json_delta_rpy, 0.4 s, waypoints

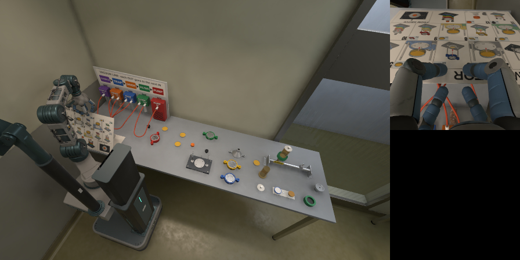R 340 -365 271, 0 -2 -100, 73 -68 1, 44, tips 0 -31 157, 32 0 157, 0 32 157, -31 0 157. Base. Camera -639 341 1183, 14 -65 -75, -96 -28 6

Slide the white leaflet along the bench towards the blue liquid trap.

{"arm": {"position": {"x": 0.0, "y": 9.1, "z": -17.9}, "rotation": {"roll": 1.3, "pitch": -0.2, "yaw": 0.2}, "thumb": {"thumb_x": 0.0, "thumb_y": 0.0, "thumb_z": -0.2}, "index": {"index_x": 0.3, "index_y": 0.0, "index_z": 0.0}, "middle": {"middle_x": 0.0, "middle_y": 0.3, "middle_z": 0.0}, "ring": {"ring_x": -0.6, "ring_y": 0.0, "ring_z": -0.2}}}
